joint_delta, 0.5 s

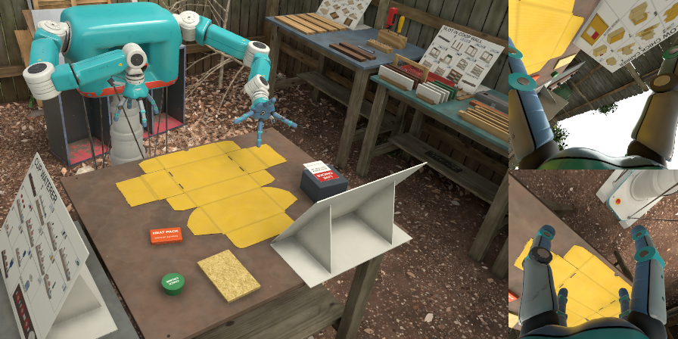R joints 79 37 -56 108 87 -104 -6, 407 -96 927, 0 0 -100, 0 100 0, 126, tips 0 -73 123, 72 0 123, 0 72 123, -72 0 123. L joints 65 53 -58 81 30 -20 -34, 731 231 969, 89 -37 -25, 36 93 -9, 126, tips 0 104 100, 104 0 100, 0 -104 100, -104 0 100. Torso joints 372. Base. Camera 1822 -606 1706, -67 50 -55, 54 84 9

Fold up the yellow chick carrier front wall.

Rt500500500m500500500r500500500 L596516460442695263413500t500501499i501500498m500499498r499500498 B500500500
